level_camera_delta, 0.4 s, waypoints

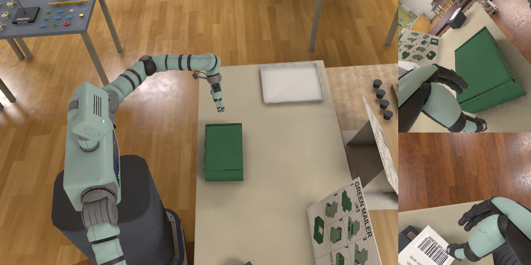R -70 1408 308, 46 82 33, -67 57 -48, 33, tips 13 16 104, 18 62 105, 3 62 105. L -61 1349 1137, 0 100 0, -31 0 95, 55, tips 12 -5 104, 18 -73 105, 3 -73 105. Base. Camera 1519, -9 80 59, 99 11 0

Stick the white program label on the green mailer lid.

R520531515500500500499t500500500i500500500m500500501 L500500500500500500499t500499500i501500501m501499501 B500499500
